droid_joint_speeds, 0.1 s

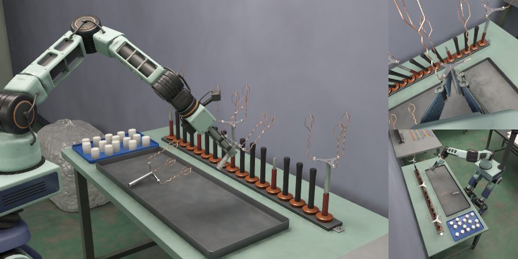R joints -18 62 -80 118 -67 -60 94, 521 -344 193, 59 -28 -76, -46 -89 -2, 13. Torso joints 302. Base. Camera -505 -1156 696, 70 64 -32, 67 -74 -2

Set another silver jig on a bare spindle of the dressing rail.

[-0.32, 0.23, 0.01, 0.07, 0.95, 0.49, -0.05, 1.00, -0.008, 0.000, 0.000, 0.00]
